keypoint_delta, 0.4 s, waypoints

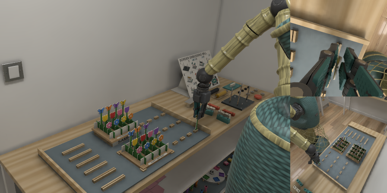R 337 710 1324, 0 100 0, 71 0 -70, 14. Base. Camera 833, 2 42 91, 100 -5 0

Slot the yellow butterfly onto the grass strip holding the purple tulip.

R501505499499500500499500500 B500500500
